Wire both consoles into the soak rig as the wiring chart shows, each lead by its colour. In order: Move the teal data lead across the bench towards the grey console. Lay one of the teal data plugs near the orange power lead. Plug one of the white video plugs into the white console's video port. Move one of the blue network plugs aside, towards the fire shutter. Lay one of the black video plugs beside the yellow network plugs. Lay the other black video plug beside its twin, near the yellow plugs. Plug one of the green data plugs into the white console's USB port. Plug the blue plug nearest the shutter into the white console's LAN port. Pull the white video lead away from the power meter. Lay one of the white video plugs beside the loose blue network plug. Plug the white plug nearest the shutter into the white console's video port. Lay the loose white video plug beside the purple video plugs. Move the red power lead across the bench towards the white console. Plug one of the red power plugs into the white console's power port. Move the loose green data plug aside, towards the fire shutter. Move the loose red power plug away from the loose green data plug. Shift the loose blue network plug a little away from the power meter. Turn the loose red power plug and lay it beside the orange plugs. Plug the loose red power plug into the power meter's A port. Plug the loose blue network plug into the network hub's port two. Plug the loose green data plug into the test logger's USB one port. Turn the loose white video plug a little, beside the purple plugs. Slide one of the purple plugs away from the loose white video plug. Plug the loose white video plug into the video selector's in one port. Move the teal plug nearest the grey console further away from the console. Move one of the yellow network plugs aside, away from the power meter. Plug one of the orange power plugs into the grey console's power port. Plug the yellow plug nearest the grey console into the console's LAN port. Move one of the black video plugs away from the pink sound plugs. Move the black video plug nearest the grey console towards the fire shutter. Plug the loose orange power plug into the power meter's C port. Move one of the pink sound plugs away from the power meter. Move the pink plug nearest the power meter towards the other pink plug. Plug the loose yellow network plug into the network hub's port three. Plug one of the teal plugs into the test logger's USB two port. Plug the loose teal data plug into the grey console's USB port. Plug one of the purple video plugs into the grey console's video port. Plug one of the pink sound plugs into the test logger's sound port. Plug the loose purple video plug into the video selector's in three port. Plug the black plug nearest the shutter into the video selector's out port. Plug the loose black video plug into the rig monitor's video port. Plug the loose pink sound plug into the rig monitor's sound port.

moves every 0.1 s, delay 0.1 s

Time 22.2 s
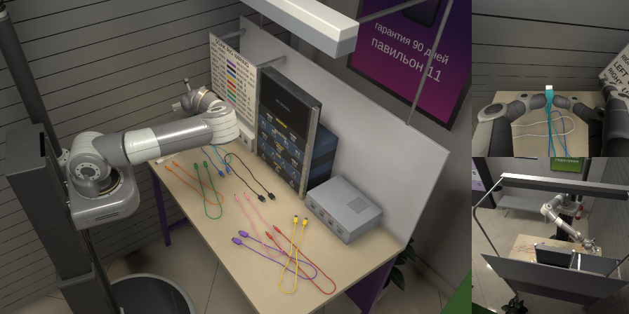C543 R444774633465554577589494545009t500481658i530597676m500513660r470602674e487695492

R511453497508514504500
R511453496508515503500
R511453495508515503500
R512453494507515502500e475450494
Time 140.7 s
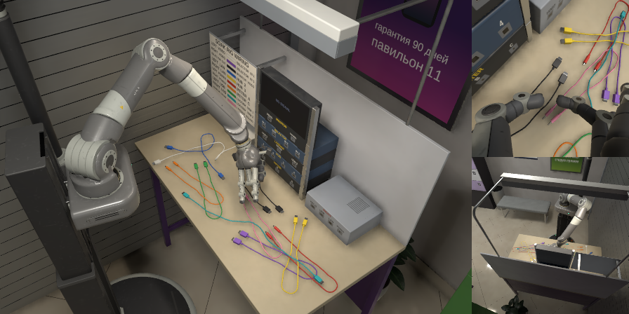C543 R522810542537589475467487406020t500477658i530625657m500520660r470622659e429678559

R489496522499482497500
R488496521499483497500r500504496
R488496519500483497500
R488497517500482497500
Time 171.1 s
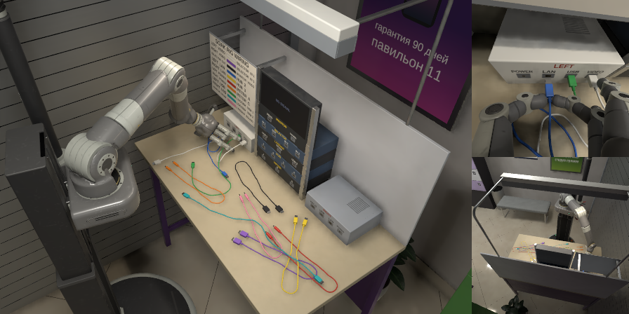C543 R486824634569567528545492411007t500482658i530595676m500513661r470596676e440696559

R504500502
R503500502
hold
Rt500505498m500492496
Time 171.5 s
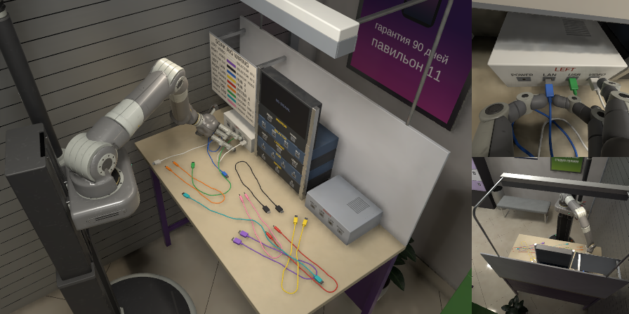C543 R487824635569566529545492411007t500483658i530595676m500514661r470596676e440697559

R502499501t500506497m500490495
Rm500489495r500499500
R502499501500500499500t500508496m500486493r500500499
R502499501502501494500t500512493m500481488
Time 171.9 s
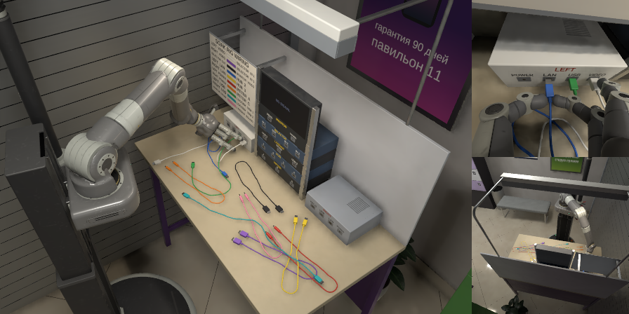C543 R487824635569566529545492411007t500483658i530595676m500514661r470595676e440697559

R501500501504502490500m500480488r500501500
R501500501506502488500
R502500501508501487500r500499501
R502501501509501486500i500499500m500479487
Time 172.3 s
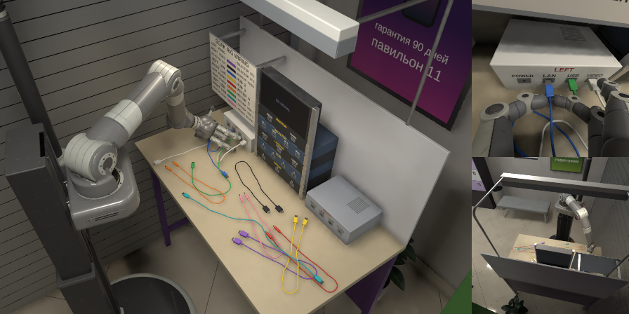C543 R487824635577556531542491410007t500483658i530595676m500514661r470596676e435701562

R502501501508500487500
R503500503505500492500
R505499503
R507499504
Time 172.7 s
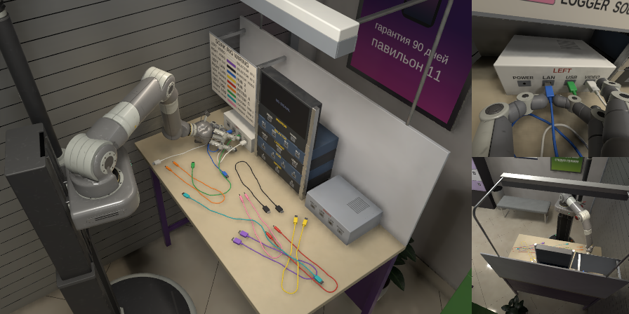C543 R488824635585539535541494409007t500483657i530594676m500514661r470595676e429709565

R508499505
R509498506
R510499507
R511498508
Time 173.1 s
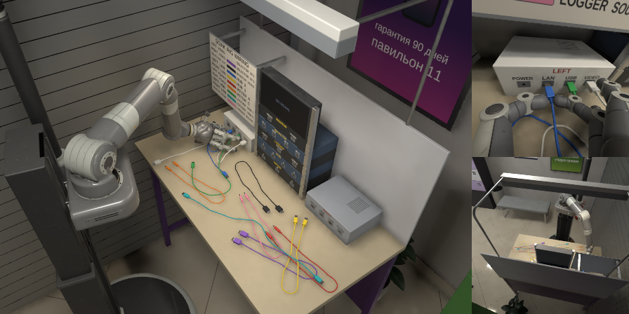C543 R488824635585539535540494409008t500484656i530594676m500515661r470595676e429710565

R512498509
R512498510
R512498510
R511499509
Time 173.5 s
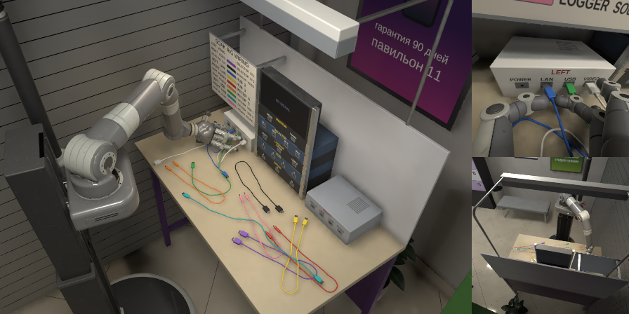C543 R489824636585539535540494409008t500485655i530594676m500517661r470595676e430710565

hold
hold
R506499505
R502499502
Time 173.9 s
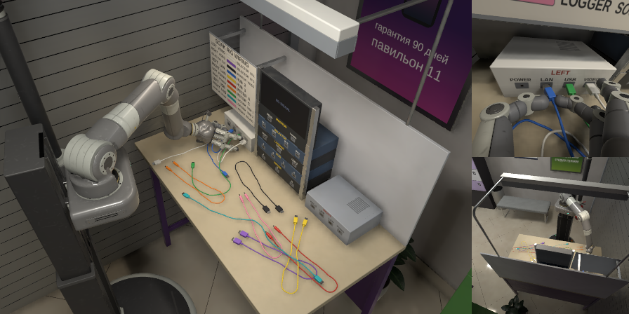C543 R490824636585539535540494409008t500486654i530594676m500517661r470595676e430711565

R499500500
R497500498500500501500
R497500497496503506500
R497499498492507510500t500510495m500480488r500499500
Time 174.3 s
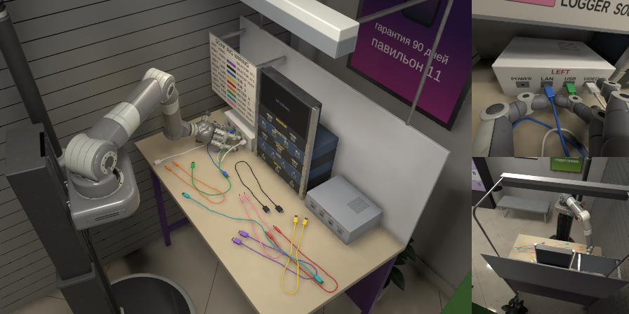C543 R489824636585539536541494409007t500484657i530594676m500515661r470595676e430709565

R497498499491508512500t500509495m500483490
R497499499491507513500t500508496m500484491
R498498500490507512500t500510494m500483490
R498499500491507511500t500511494m500481489
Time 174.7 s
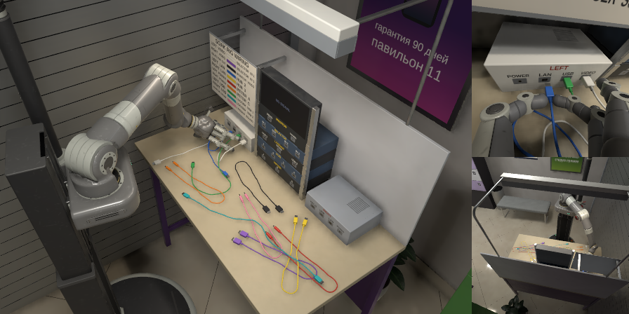C543 R487824635580556521532489406007t500483658i530594676m500514661r470594676e433704564

R498500500495505508500t500512493m500480488
Rt500511493m500481488
Rt500508495i500499501m500486492r500499501
Rt500506496m500489494
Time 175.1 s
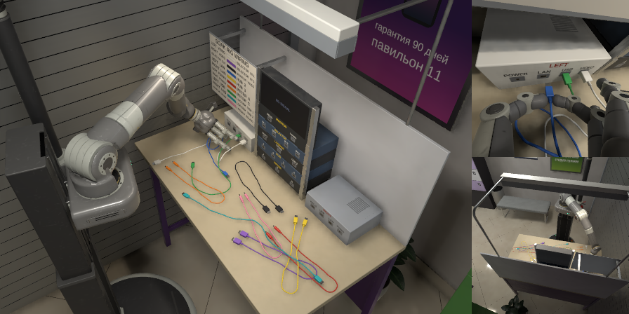C543 R487824635574566510527484405007t500483659i530594676m500513661r470594676e436704562

Rr500500501
R500500500502498496500i500501500r500501500
R499500500505496493500
R497500499506495492500t500507496m500488493r500500499e493501504
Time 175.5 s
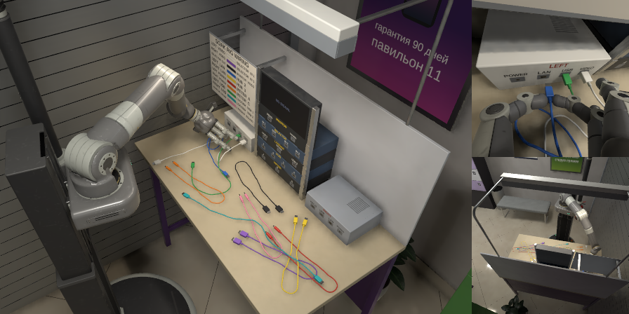C543 R487824635576564512528485405007t500483659i530594677m500513661r470594677e435704563

R499500499506496491500m500489494
R499501500506496491500m500488493
R499501500506496491500m500489494
R499500499507496490500
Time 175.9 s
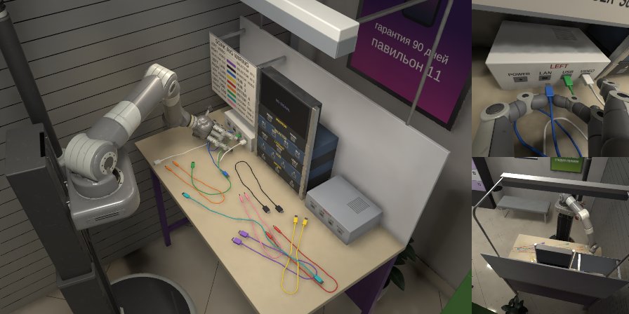C543 R486824635582552523533489406007t500483659i530595677m500513661r470594676e431705564

R499501499507496491500
R499501500506496491500m500488493
R500501500505496491500m500489494
R500500500504498494500m500488493
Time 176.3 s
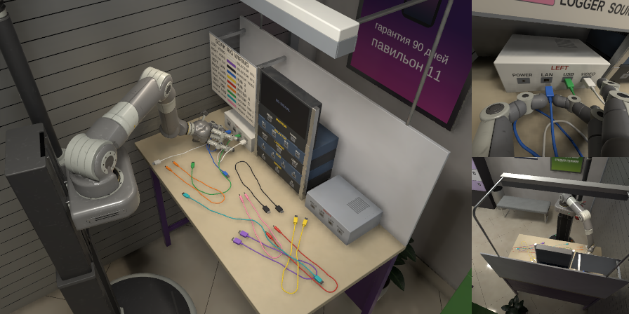C543 R486824635587538532537494407007t500483659i530595677m500513661r470594676e427710567

Rm500489494
hold
hold
R502500500t500506496
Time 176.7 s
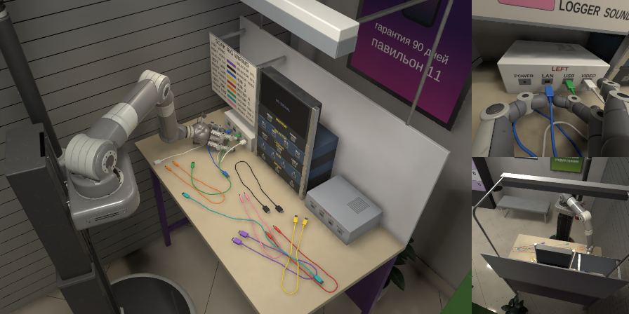C543 R486824635588532535539495408007t500483659i530595677m500513661r470594676e425713567

R504501502t500506497m500490495
R505501502
R504500502t500505497m500491495
R504500502
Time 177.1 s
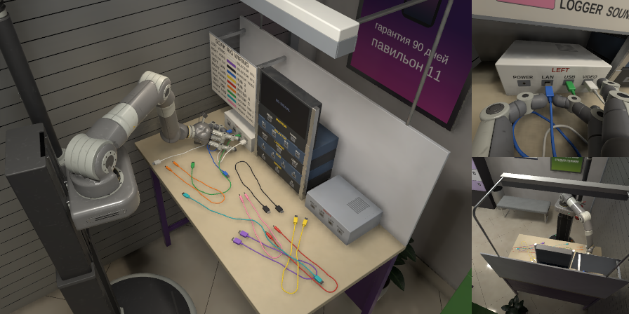C543 R488824636588532535538495408007t500483659i530595677m500513661r470594676e425713567

R503500502
hold
hold
R501500500501500498500r500501500
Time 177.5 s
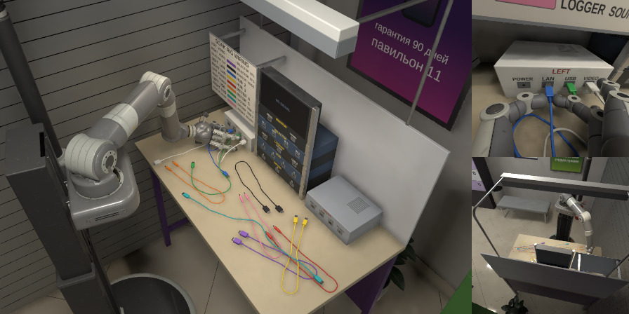C543 R488824637588532535538495408007t500483659i530595677m500513661r470594676e426714567

R501499500502500496500t500506496m500489494
R503500501t500507496
R504499502r500499500
R505499502m500488493
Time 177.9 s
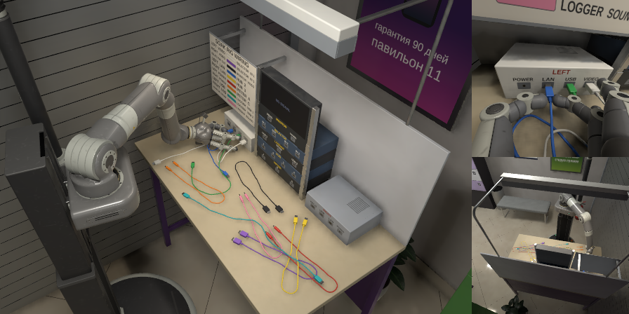C543 R489824637589529535538495408007t500483658i530595677m500513661r470596676e425716567

R506499503t500508495m500486492
R507499503t500510495m500484491
R507499503t500511494m500482490
R508499503t500512493m500481488
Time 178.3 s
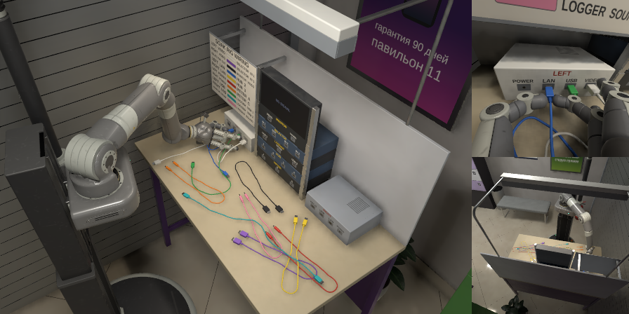C543 R490824638589529535538495408007t500483658i530595677m500513661r470595676e425717567

R509499504t500513492m500479487
R510499505
R511499505t500513493
hold
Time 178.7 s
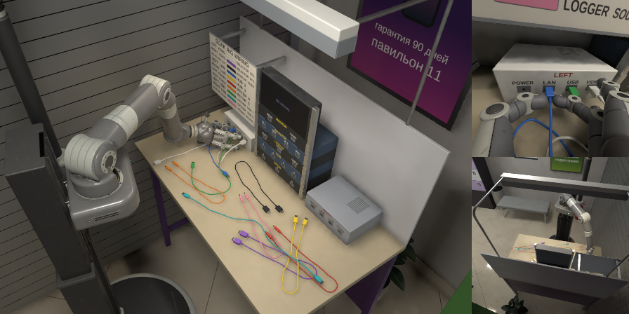C543 R491824639589529535538495408007t500483658i530595677m500514661r470595676e425717567

hold
hold
R505499502t500511494i500503498m500480489r500503499
R503500501t500505497i500514492m500489494r500512494
R501500500t500499499i500520489m500500498r500522488
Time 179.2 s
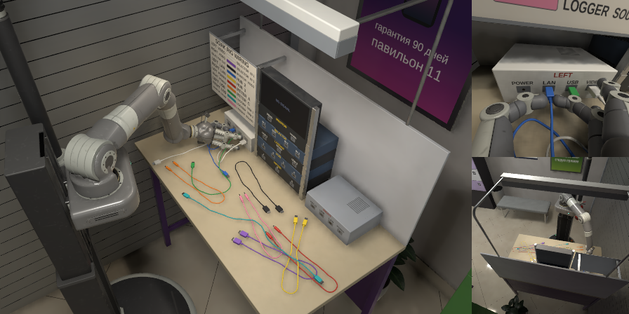C543 R491824638589529535538495408007t500483658i530596676m500514661r470596675e426717567

R498500498t500497500i500521487m500504499r500518489
R495497497t500496500i500515489m500505499r500516489
R493493495i500507494r500511491
R492486491t500499500i500505495
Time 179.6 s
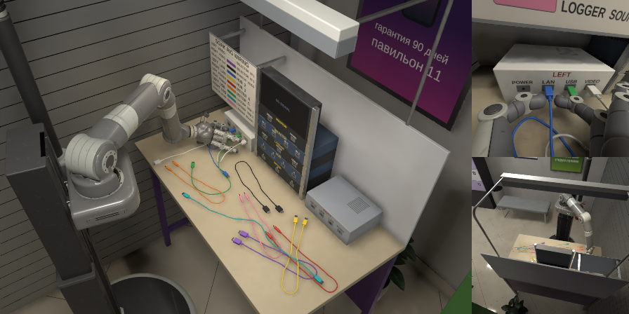C543 R490823638589529535538495408014t500480658i530620661m500517660r470619662e425716567

R492479486i500505496
R494474476500497501500i500505496
R497471468499493502500
R502473465498490502500i500503497r500501499
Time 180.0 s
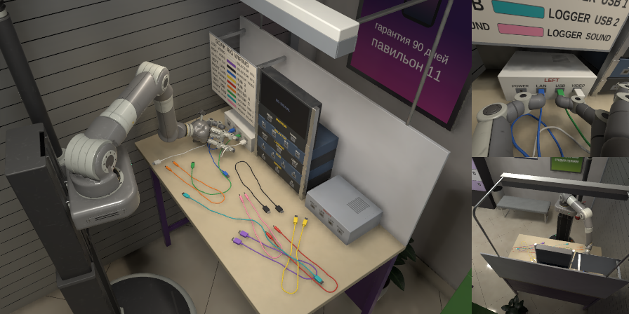C543 R486813630587530539542495409015t500480658i530623659m500519660r470624658e425704567

R505477464497488503500m500499500e518457483
R507479462497487503500e521460480
R508479460497488502500r500502498e521464478
R510480458497489502500e521467476
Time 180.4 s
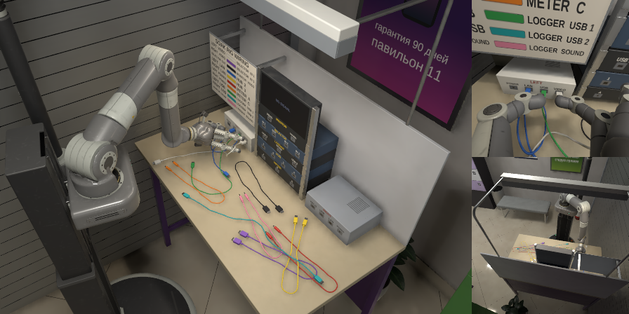C543 R488803614577535553559495419015t500480658i530624657m500518660r470622659e432684560

R512480457497489502500r500505495e521469474
R513481458497488502500r500502498e521471472
R513483458497488502500e521474471
R513484458497487502500e520477470
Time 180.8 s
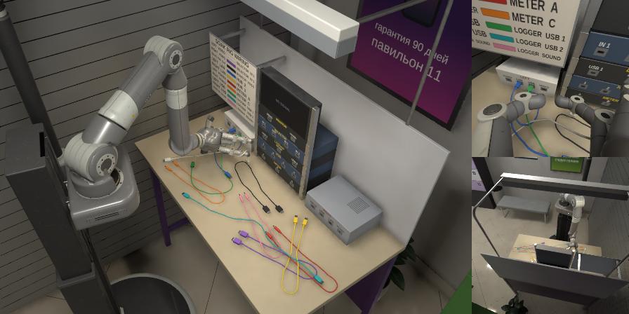C543 R492795596566540564572493431014t500480658i530625657m500518660r470625656e441670548

R514485458497487502500r500500501
R515487457496486502500
R515489458496485502500e518484469
R516491458496485501500e516489472
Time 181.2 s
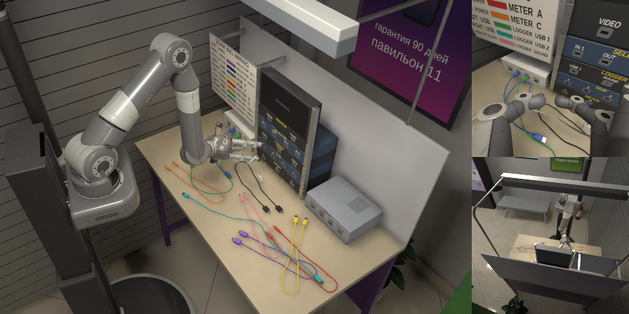C543 R498788577551545573584492447014t500480658i530625657m500518660r470625657e450660534

R517493459495484501500e516492473
R518496459495483501500e516497476
R519499459495482501500e518503479
R521504458494482501500r500502498e520509481
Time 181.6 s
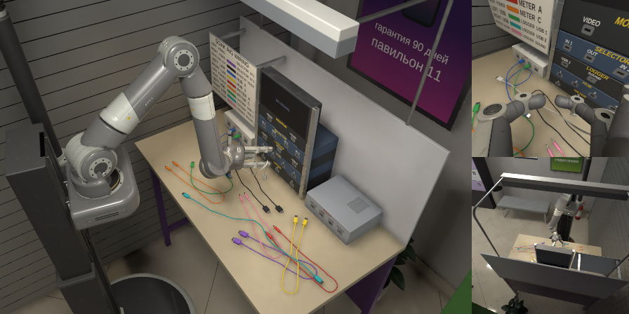C543 R504786559531551580595491469014t500480658i530625657m500518660r470623658e457657523

R523507458494482500500r500502497e522515482
R524511456495483500500r500503497e524521483
R525513456495484500500r500504495e525525483
R525516457495484499500r500506493e526529482
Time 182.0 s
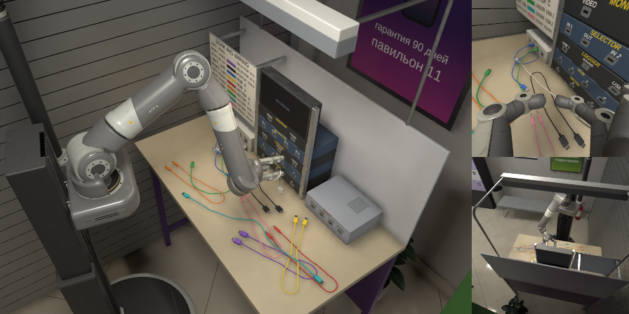C543 R514790541510557581599490495014t500480658i530625657m500518660r470622659e466663515

R525518458495485499500r500506493e525530481
R525520459495486499500r500507492e523532480
R525521460496487498500r500507491e521534479
R524522462496487498500r500507491e520537478
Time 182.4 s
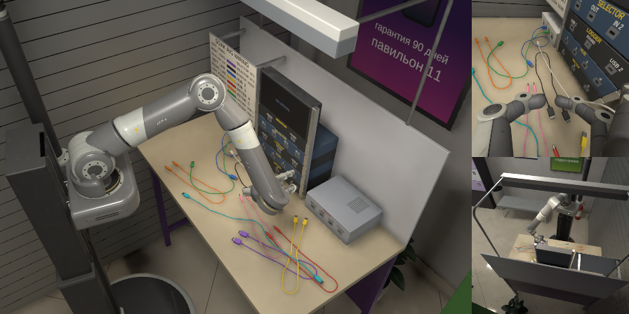C543 R524798522492563577597489519014t500480658i530625657m500518660r470623658e477676506

R524523462496486498500r500507491e518539477
R523526464496485497500r500507492
R522530467496486497500r500507491
R519532472497490497500r500505494
